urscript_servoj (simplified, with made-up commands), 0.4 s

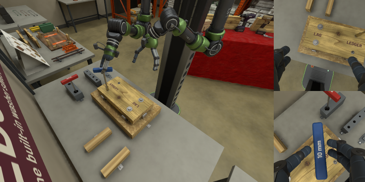R joints -19 1 114 4 -69 137, 558 -110 1093, 35 -28 -89, -62 -79 0, 32, tips 0 -25 145, 12 24 147, -12 25 146. L joints -28 -15 139 16 -84 123, 400 63 1136, 40 13 -91, 18 -98 -6, 120, tips 0 69 145, 12 -68 147, -12 -68 147. Torso joints 812. Base. Camera 834 429 1525, -49 -47 -73, -71 71 2
right: servoj([-0.3243, 0.0255, 1.9871, 0.0633, -1.1978, 2.3885])
right: rq_move(189)
right: set_thumb([0.000, -0.025, 0.145])
right: set_index([0.012, 0.024, 0.147])
right: set_middle([-0.012, 0.025, 0.146])
left: servoj([-0.4954, -0.2541, 2.4247, 0.2731, -1.4705, 2.1535])
left: rq_move(12)
left: set_thumb([0.000, 0.069, 0.145])
left: set_index([0.012, -0.068, 0.147])
left: set_middle([-0.012, -0.068, 0.147])
set_torso([0.812])
set_base([0.000, 0.000, 0.0000])

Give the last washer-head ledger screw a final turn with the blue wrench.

right: rq_move(221)
right: set_thumb([0.000, -0.016, 0.146])
right: set_index([0.012, 0.015, 0.147])
right: set_middle([-0.012, 0.018, 0.146])
left: set_thumb([0.000, 0.070, 0.145])
set_base([0.000, 0.000, -0.0001])
